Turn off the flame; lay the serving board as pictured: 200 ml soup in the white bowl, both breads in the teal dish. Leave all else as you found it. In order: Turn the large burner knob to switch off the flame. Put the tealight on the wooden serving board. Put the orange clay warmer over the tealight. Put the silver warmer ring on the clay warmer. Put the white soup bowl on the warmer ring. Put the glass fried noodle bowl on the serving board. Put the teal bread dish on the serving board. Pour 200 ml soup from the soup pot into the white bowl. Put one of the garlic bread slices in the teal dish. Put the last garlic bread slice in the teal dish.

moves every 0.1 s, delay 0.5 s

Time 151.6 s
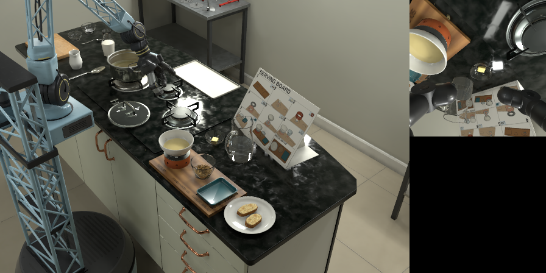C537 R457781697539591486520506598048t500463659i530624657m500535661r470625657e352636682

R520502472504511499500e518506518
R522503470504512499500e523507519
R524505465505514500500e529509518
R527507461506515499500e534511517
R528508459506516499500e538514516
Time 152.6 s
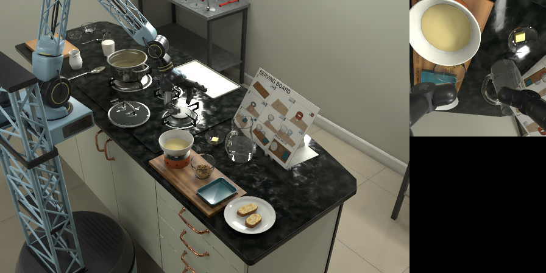C537 R479784665534593486560489579048t500463659i530624657m500535661r470625657e375643699

R528515458507517498500
R530517457507518497500e545523487
R530519456506519497500e545526487
R530519457506519497500e544527485
R530520456506519497500e542529482
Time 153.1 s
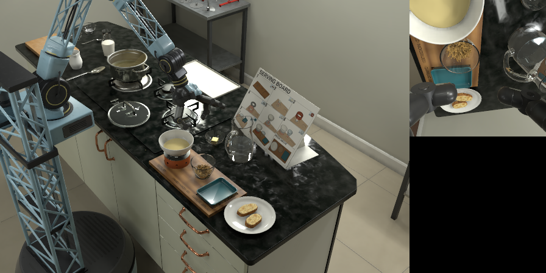C537 R494789645533593486580481557048t500463659i530624657m500535661r470625657e396652700

R530520456506519496500e541531481
R531521456506519496500
R531520457506519496500
R530520456506519496500
R530520457506519496500e534537477
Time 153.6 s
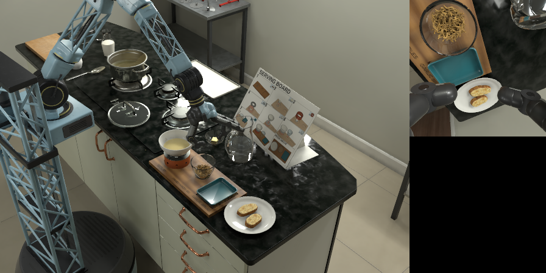C537 R509798623531594486593473525048t500463659i530624657m500535661r470625657e420666694

R530520457506519496500e533540476
R531520457506519496500e531542474
R528518461505517497500
R522514468504514497500
R515509480503509497500
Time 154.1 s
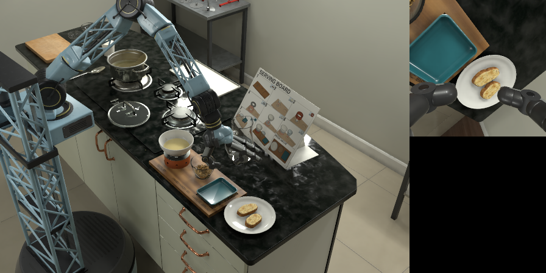C537 R525809601531594485594468489048t500463659i530624657m500535661r470625657e440685683

R507503490501504498500
R502500498
hold
hold
hold
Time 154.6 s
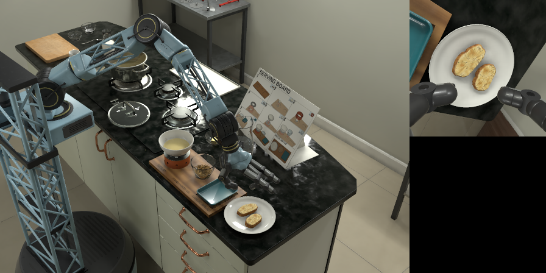C537 R539818581530594485585467459048t500463659i530624657m500535661r470625657e452703671

hold
R500498501
hold
hold
hold
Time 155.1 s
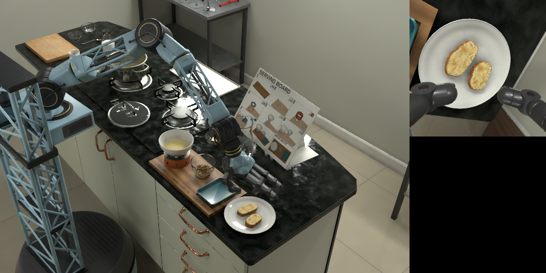C537 R540818580531594485584466458048t500463659i530624657m500535661r470625657e452703671

R503509494502501503500
R506519486504502507500
R508531478506502511500
R509535475507502513500
R508536475507503513500
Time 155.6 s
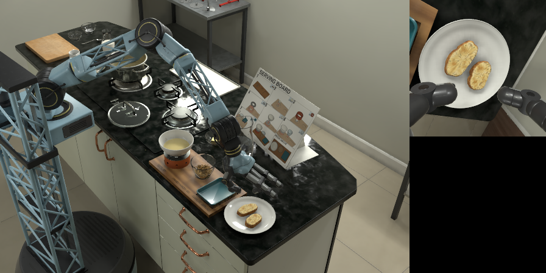C537 R540818580531594485584466458048t500463659i530624657m500535661r470625657e452703671

R508534477507503511500
R505530486505502507500
R502524493502500503500e503529483
R502519501
R502516502
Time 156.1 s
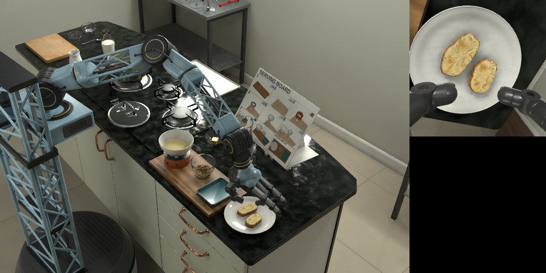C537 R543830572514599492587484453048t500463659i530624657m500535661r470625657e460726654

R501510501
hold
hold
R500502500t500503500m500497500
Rt500505500m500495500
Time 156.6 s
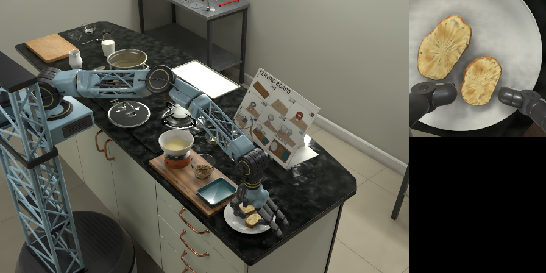C537 R545844567504600497587495451048t500463659i530624657m500535661r470625657e462741645

hold
R500502500m500495499
Rt500505500m500495499
Rt500502500m500498499
Rt500503499i500496503m500496498r500496504
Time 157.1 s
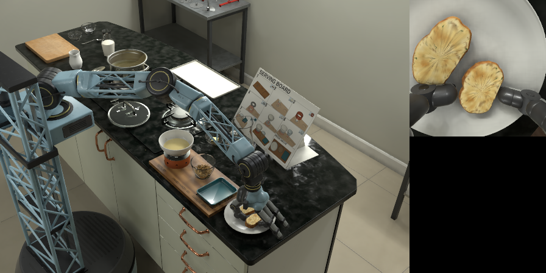C537 R545845567504600497587495451046t500464658i530624657m500533661r470625657e462741644

Rt500503499i500493506m500495498r500493506
Ri500493506r500493506
Ri500492506r500492506
Rt500503500i500492506r500492506
Ri500492506m500497499r500492506
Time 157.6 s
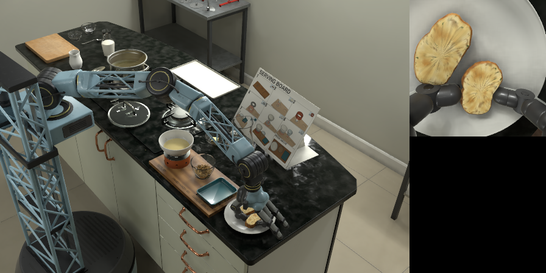C537 R545845567504600497587495451036t500469657i530624657m500528660r470625657e462741645

Ri500492505m500497500r500492505
Rt500503500i500494504r500493504
R500497500r500495503
R500491500i500497502r500495502
R499484501i500500499m500499500r500499500
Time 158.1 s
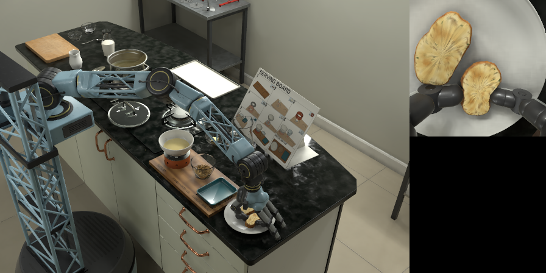C537 R545845567504600497587495451029t500471657i530613666m500524659r470613666e462741645

R498478503500498500500t500501500i500503498r500504498
R496478507500494499500i500507495r500508495
R493484511500489498500i500508495r500509495
R491489515499485498500t500501500i500508495r500508495
R489491517499484498500i500507495m500500501r500507495e497476520
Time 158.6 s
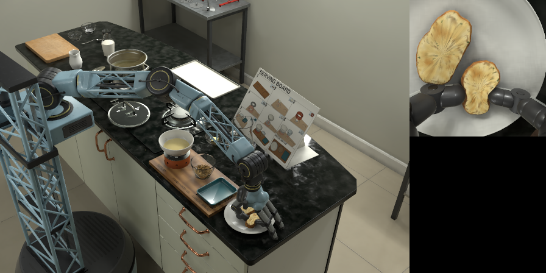C537 R545843567505600497587495451026t500473657i530605671m500523659r470603672e461739645

R489492518499485498500i500505496r500505496
R489492517500485498500i500504497
R490491517500485498500i500503497r500503497
R490492516500484498500i500502498r500503498
R490493517499484497500i500502498
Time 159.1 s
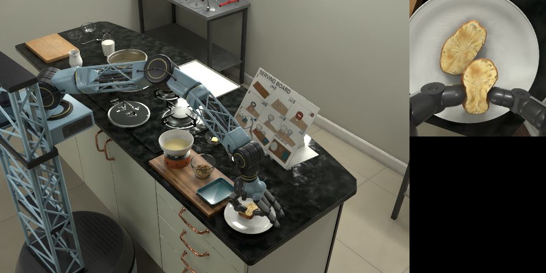C537 R542835571508600498593492463026t500474657i530614666m500523659r470614666e460729650

R489494516499485497500
R489494516499485498500r500501499
R489496517499485498500e492481508
R489497517499485498500r500502498e492482508
R489498517499485497500
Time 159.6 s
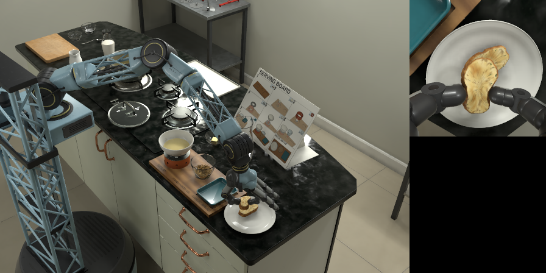C537 R537831581513599500599487493026t500474657i530617664m500524660r470621660e456713658

R490499517499485497500
R489501516498485497500
R489502517498485497500
R489503517498485497500
R489503517498485497500
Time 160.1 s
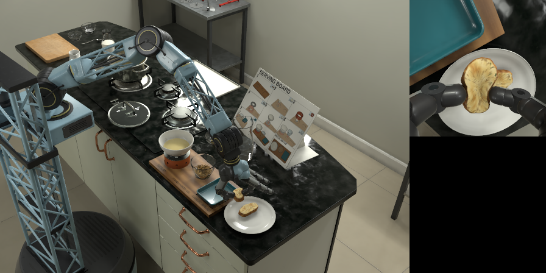C537 R531829589518598503596482520026t500474657i530619662m500524660r470620661e451702662

R489504517498485497500e491486498
R489504517499485497500e491487497
R489504517499485497500e491487495
R490504516498486497500e491488494
R491503514498488497500e492490494
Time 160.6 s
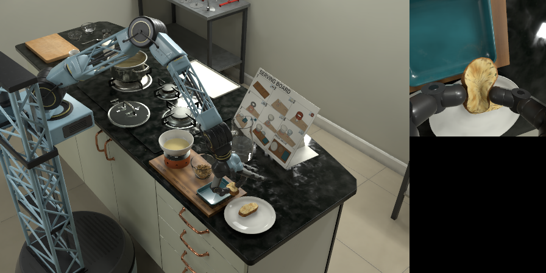C537 R526830598523597505586477546026t500474657i530619662m500524660r470620661e446693661

R494501509499492498500e494493496
R497500504500496499500e498497498
hold
hold
hold
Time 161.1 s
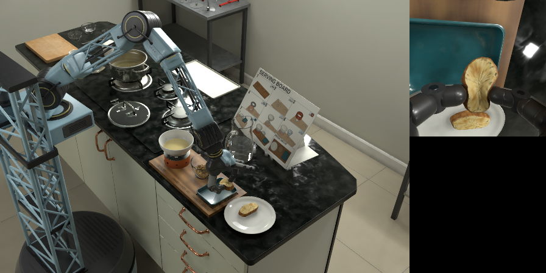C537 R521833607527596508570475567026t500474657i530619662m500524660r470620661e441687659

R500500500
hold
R500501500
hold
hold
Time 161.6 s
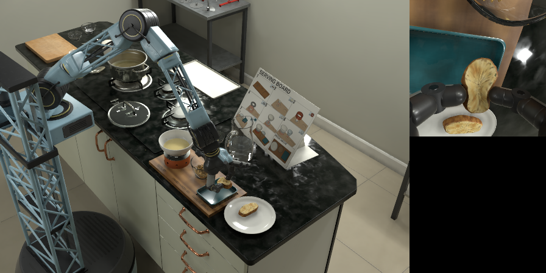C537 R520833608528596509565474571026t500474657i530619662m500524660r470620661e441686659

hold
R500509501500499500500
R501517501500498500500
R501520501
R500515499
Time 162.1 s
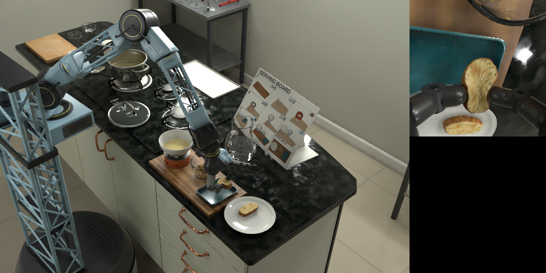C537 R520833608528596509565474571026t500474657i530619662m500524660r470620661e441686659

R499508500500500500500
hold
hold
hold
hold
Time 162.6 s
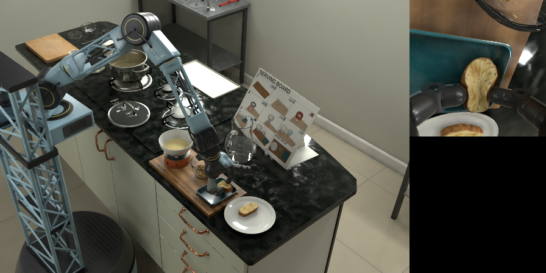C537 R520839608527596510564474572026t500474657i530619662m500524660r470620661e443689657

hold
Rt500499501i500505496m500500499r500504496
Rt500495501m500504500r500505496
Rt500491501i500505496m500509500
Rt500491501m500510500
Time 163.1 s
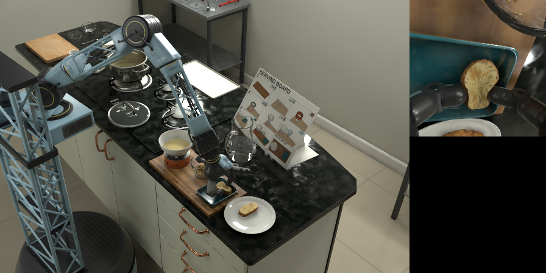C537 R520841608527596510564474572026t500474657i530619662m500523660r470620661e444690656

Rt500493500
hold
Ri500502498
hold
hold
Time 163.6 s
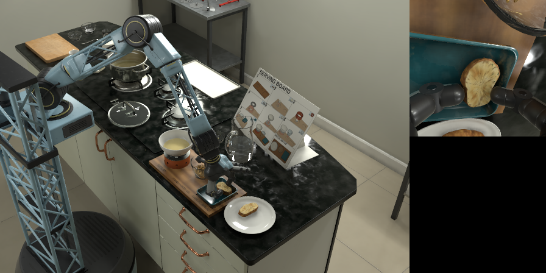C537 R520841608527596510564474572037t500469658i530624658m500529660r470623658e444690656

R500488500t500499501i500503497m500501501
R501477499499498500500
R505470491496491498500
R510472483492484497500
R514477475489479496500e495496494
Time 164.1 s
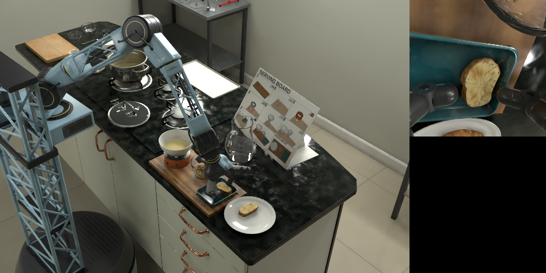C537 R520841608527596510564474572047t500464658i530623659m500534660r470625657e444690656

R516481474488476496500
R516483473488475496500
R516483472487476497500
R516484473487476497500
R515485476487477497500
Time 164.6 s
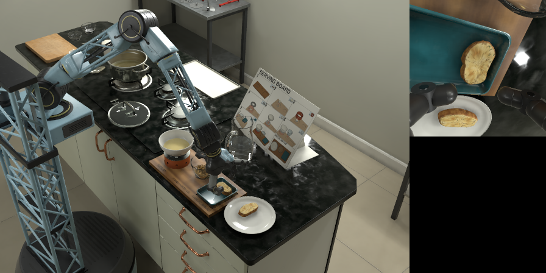C537 R523829604529595507552478583049t500463659i530622659m500535661r470625657e440685656

R512487478489481497500
R509490484492486498500
R505494492496493499500
R501498497498498499500e501500502
Re501500504
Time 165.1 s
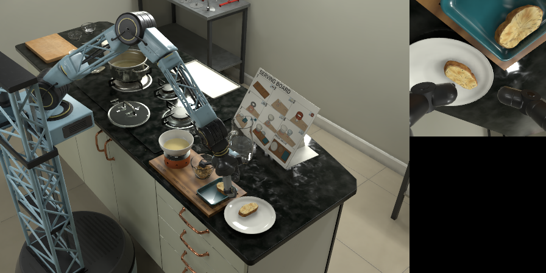C537 R531821590533594500509497600049t500463659i530622659m500535661r470625657e438685648

R500500501
R500501500500500501500
R503506500502500504500
R506514501504500507500
R511522501505500511500
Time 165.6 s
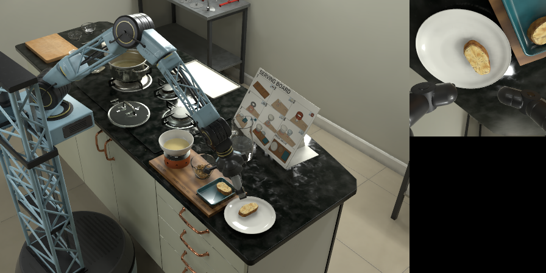C537 R534818584536593497492506599049t500463659i530622659m500535661r470625657e438685646

R513526501506500514500
R514528502506500515500
R513529501506500515500
R511529501506500514500
R509529501505500512500
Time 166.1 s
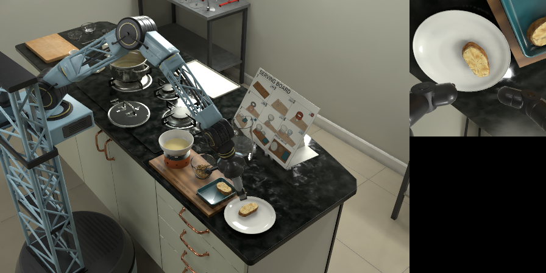C537 R536821584529596500492502600049t500463659i530622659m500535661r470625657e443693646

R505525500503500507500
R502520500
R500516501501500500500
R500515501
R500510500
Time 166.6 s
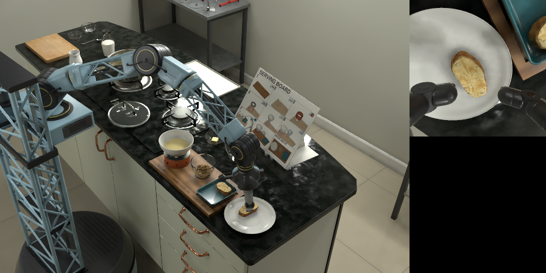C537 R541834585506599509493491599049t500463659i530622659m500535661r470625657e454716642

R500505500
hold
hold
Rt500500501i500502498m500498499
Rt500504501m500495499
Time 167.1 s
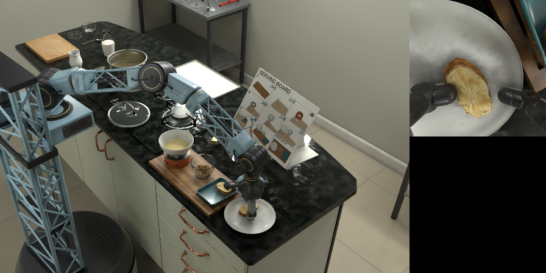C537 R543844585499599512493488599048t500464658i530622659m500535661r470625657e457729638

hold
Rt500505501i500503497m500495500
Rt500505501m500495500
Rt500501500i500503497m500498499r500499501
Rt500502500i500499501m500495498r500495504
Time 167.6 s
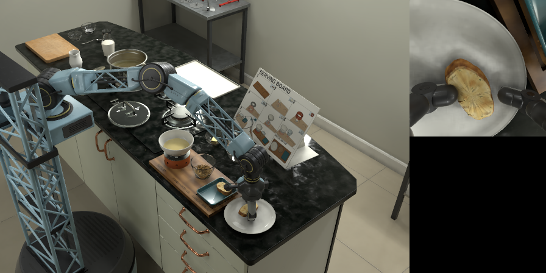C537 R543845585499599512493488599046t500464657i530622660m500534660r470625657e457729638

Rt500502500i500496504r500493506
Ri500494505r500493506
Rt500502500i500494505m500497499r500492506
Ri500494504r500492506
Rt500502501i500496503r500493505
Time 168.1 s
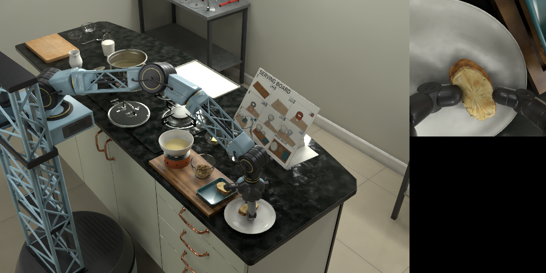C537 R543845585499599512493488599035t500470657i530621660m500528660r470625657e457729638

Ri500497502m500498500r500493505
Rt500502500i500495503m500498500
R500500501t500502500i500498501r500498501
R500495500t500501501i500498501m500499501r500502499e500497505
R499487500i500498501m500500501r500504497
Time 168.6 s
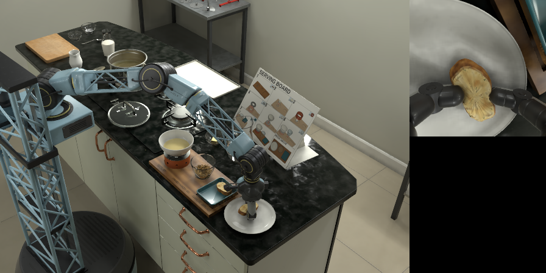C537 R543845585499599512493488599029t500472656i530613666m500524658r470613667e457729638

R498480501499502500500i500499500r500504497
R495477502498505500500t500501500i500503498r500507494
R491481504497509500500i500506496r500511492
R488487507497513500500i500507495r500512491
R486490507496515500500i500506496r500510492
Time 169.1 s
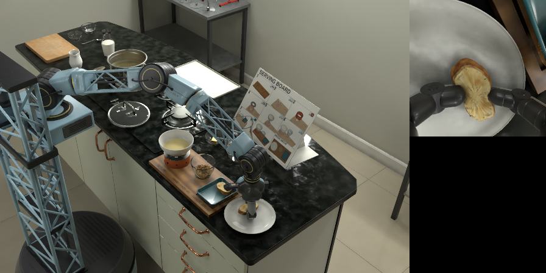C537 R543844585499599513494487599026t500473657i530611668m500523659r470609669e457728639

R486490507496516500500i500505496
R485491507496515500500r500505496
R485491507496515501500i500503497
R486491507496515501500e497485526
R486492508496516500500r500503498e497486525
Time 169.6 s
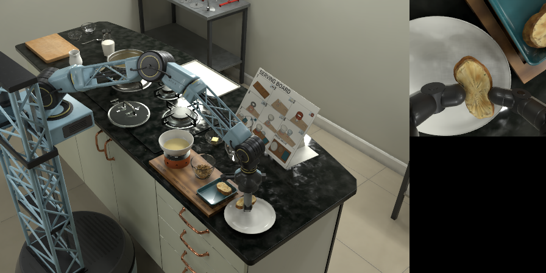C537 R539836587500600509505491599026t500474657i530615665m500524659r470616665e456718644

R486494508496515500500e496487524
R485495507496515500500e496489524
R485496507496515500500r500500499e497491525
R485497508496515499500
R485499507496515499500
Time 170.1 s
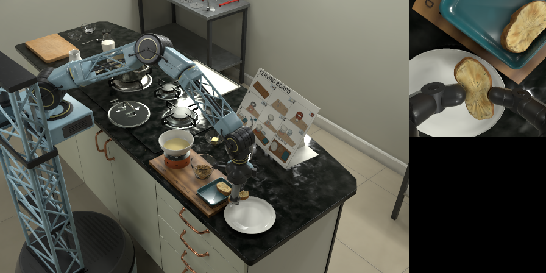C537 R532831590502600502533498595026t500474657i530617663m500524659r470621660e453708655

R484501507496515499500r500501500
R484502507496515498500
R485503509496515498500
R484504508496516498500
R484505508496515498500
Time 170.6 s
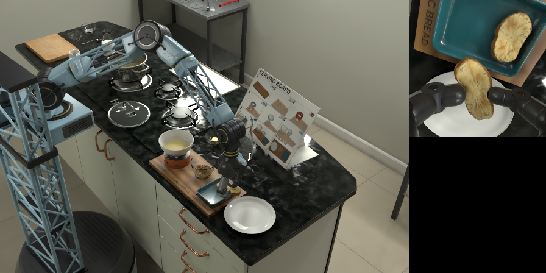C537 R524829594504600494559503580026t500474657i530618663m500524659r470621659e451701670

R485505507496515498500r500501499e498501525
R485504508497515498500e499503525
R487504507497513498500
R490503505497510498500r500499500
R494501502r500499501
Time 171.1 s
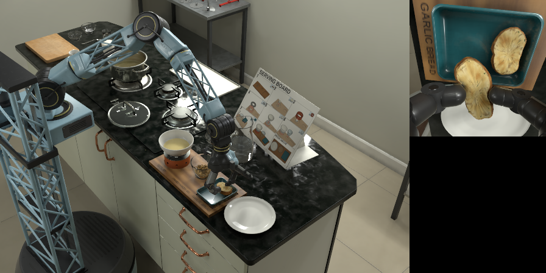C537 R516830597504599486579505561026t500474657i530618663m500524659r470623659e449698681

R498501501
R500500500500500501500
hold
Rr500500499
hold
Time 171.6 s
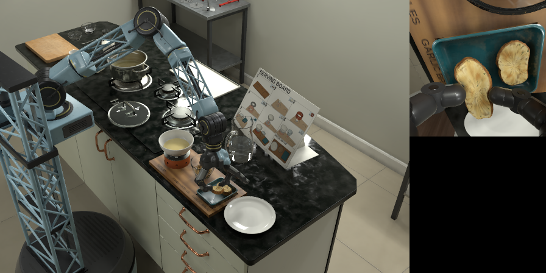C537 R509832600505598479591504541026t500474657i530618663m500524659r470622659e448699690

R499504500500501500500r500500499
R499512500500502500500
R499518499500502500500r500500501
R500517499
R500512500500501500500
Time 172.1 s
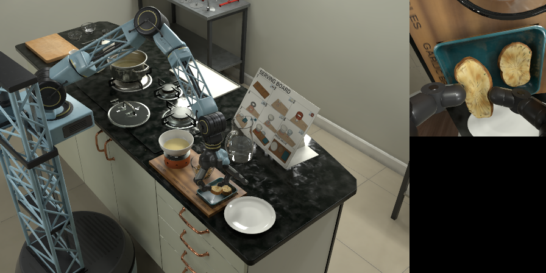C537 R509832601504598479591505541026t500474657i530618663m500524659r470622659e448699690

Rr500499500
Rr500501499
Rt500498501i500505496m500503501r500503497
hold
Rt500498500i500505496
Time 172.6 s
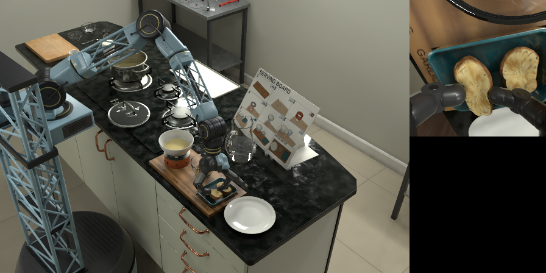C537 R509838600503598479592505539026t500474657i530618663m500524659r470623658e450703689

Ri500504496m500501500r500505496
Rt500497500m500502500
Rt500494500m500506500r500503497
Rt500492501m500508500
Rt500494500
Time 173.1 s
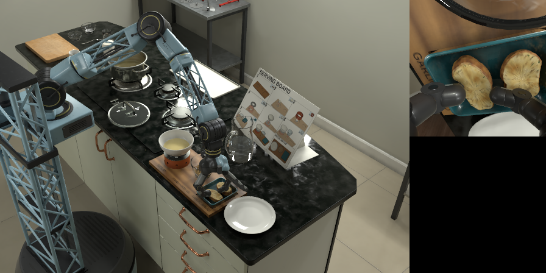C537 R509839600503598479592505538029t500473658i530621660m500526660r470621660e451703689

Rt500496500
hold
hold
hold
R500488500t500496505m500504505
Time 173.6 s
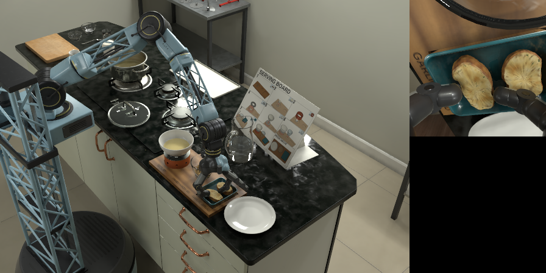C537 R509839600503598479592505538039t500468658i530624657m500531660r470625657e451703689

R499476502499499500500t500492510m500507510e492487508
R494463509499496500500t500491514m500506512e484476515
R487460520499492501500t500490513m500506511e476468521
R481458527498489501500t500490509m500511509e469461524
R477460533498487501500t500492504m500510505e464460527
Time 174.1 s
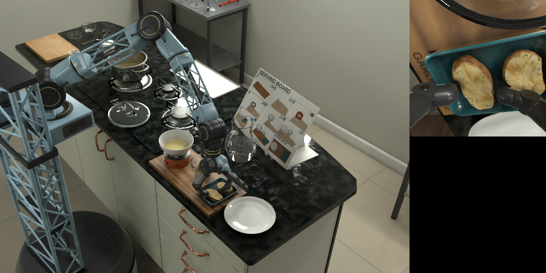C537 R509839600503598479592505538046t500464658i530625657m500534660r470625657e451703689

R476461536497486502500m500507502e461461527
R476462536497486502500e458463525
R476463536497486502500t500499500e456464524
R475464537498485503500e455467522
R475466538497485503500
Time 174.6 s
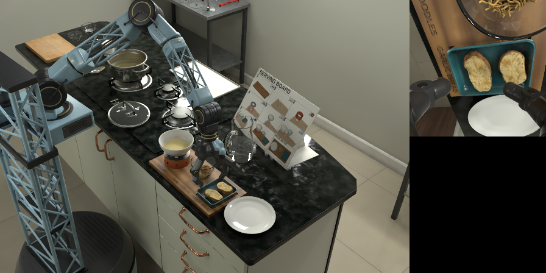C537 R503820608506597478587506549076t500449676i530625657m500549677r470625657e437685699

R474470540497485502500
R472475542497486502500
R471479543497486502500e448471507
R470484545497486503500e447469494
R469488546497486502500e447469484
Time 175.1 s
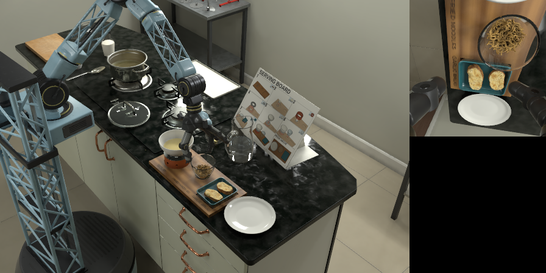C537 R491802627510596476571510570084t500445676i530625657m500553678r470625657e413666710

R469490547498486502500e448473479
R470491547498486502500e452477476
R474493539498488502500e462483481
R480495529498491501500
R489498517
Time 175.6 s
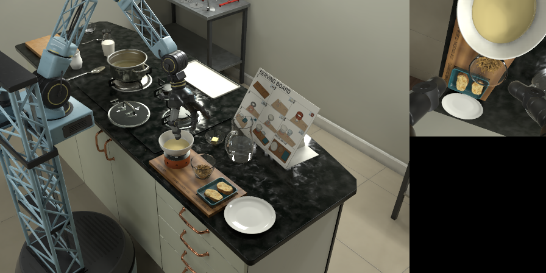C537 R476791648514595474551516585084t500445676i530625657m500553678r470625657e386650710

hold
R500500500500500501500
hold
hold
hold
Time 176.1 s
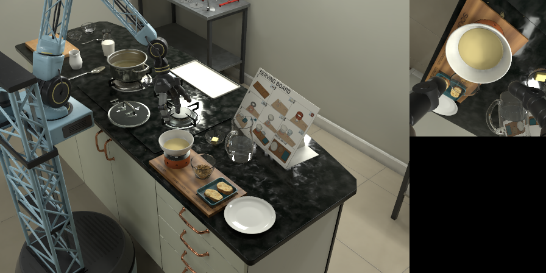C537 R463787667518595473532520593084t500445676i530625657m500553678r470625657e368642702

hold
hold
hold
hold
hold
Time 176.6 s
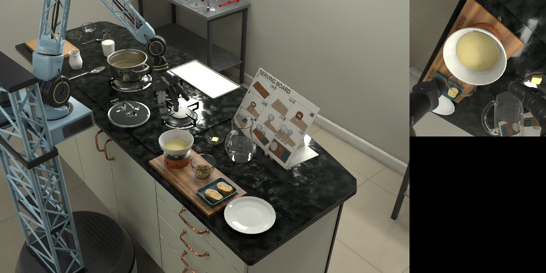C537 R463787668518595473531521593084t500445676i530625657m500553678r470625657e368643703

hold
hold
hold
hold
hold
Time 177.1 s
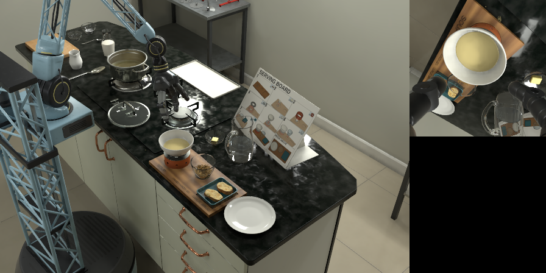C537 R463787668517595473531521593084t500445676i530625657m500553678r470625657e368643703

hold
hold
hold
hold
hold
